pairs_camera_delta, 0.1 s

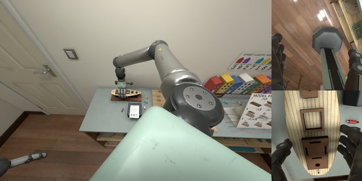R -118 16 852, 0 70 72, -4 72 -70, 93, tips 0 -59 145, 23 52 147, 0 52 146, -23 50 146. L -434 315 339, 0 66 75, 63 -58 51, 126, tips 0 76 145, 23 -74 147, 0 -74 147, -23 -74 147. Base. Head -51 49. Camera 766, 0 -66 -75

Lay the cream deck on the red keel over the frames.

R: position x=-3 y=-6 z=+12 rotation rx=+0.2 ry=+0.0 rz=+0.0 grip=-15 thumb thumb_x=+0 thumb_y=+13 thumb_z=+1 index index_x=+0 index_y=-6 index_z=+1 middle middle_x=+0 middle_y=-6 middle_z=+0 ring ring_x=+0 ring_y=-7 ring_z=+0 | L: position x=+0 y=+0 z=+0 | base forward=+0 left=+0 turn_left=+0.0 | head pan=+0.1 tilt=+0.0
